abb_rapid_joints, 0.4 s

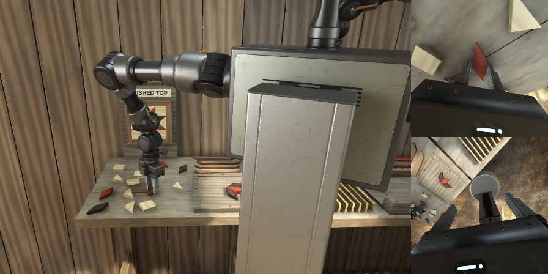R joints 131 0 -88 121 -68 36 -142, 317 13 453, 0 0 -100, 0 -100 0, 110. L joints 54 92 -115 107 -29 -14 -99, 184 592 21, 1 0 -100, -27 -96 0, 34. Torso joints 861. Base. Camera -673 -91 654, 83 43 -35, 46 -89 2
T_ROB_R: MoveAbsJ [131.2,0.4,-87.8,120.5,-67.9,35.8,-141.8], vmax, fine, tool0;
T_ROB_R: g_MoveTo 110.0;
T_ROB_L: MoveAbsJ [54.2,92.4,-115.4,107.2,-29.3,-13.8,-99.3], vmax, fine, tool0;
T_ROB_L: g_MoveTo 33.6;
Set_torso [861.3];
Set_base [0.0,0.0,0.0];

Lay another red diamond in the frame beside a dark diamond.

T_ROB_R: MoveAbsJ [131.1,0.4,-87.9,120.4,-67.9,35.8,-141.9], vmax, fine, tool0;
T_ROB_L: MoveAbsJ [56.2,94.3,-111.1,114.5,-36.9,-17.7,-94.9], vmax, fine, tool0;
T_ROB_L: g_MoveTo 23.6;
